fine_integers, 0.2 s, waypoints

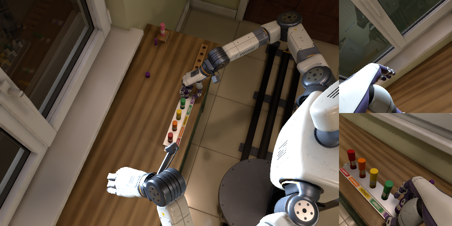R 504 -193 823, -11 33 -94, 94 34 1, 27, tips 15 18 124, 15 76 125, 6 44 74, -10 41 66, -21 39 60. L 539 307 1172, 0 0 -100, -100 0 0, 96, tips 15 12 123, 21 -106 124, 4 -106 125, -13 -107 122, -28 -104 102. Base. Camera 380 467 2144, 13 -38 -92, -94 -33 1
50447,-19256,82285,-16310,-23307,-2991,2720,1496,1774,12432,1519,7589,12523,632,4398,7367,-993,4071,6582,-2147,3875,5989,53862,30682,117151,22219,-22205,-4,9600,1510,1199,12309,2107,-10567,12423,400,-10621,12530,-1252,-10689,12155,-2813,-10439,10221,0,0,0

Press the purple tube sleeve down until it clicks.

50299,-19392,80936,-16298,-23269,-2923,2740,1501,1768,12433,1520,7590,12521,636,4401,7396,-996,4077,6588,-2124,3870,5992,53883,30657,117119,22220,-22203,-5,9600,1510,1198,12309,2107,-10566,12423,400,-10620,12530,-1252,-10689,12155,-2813,-10439,10221,0,8,0
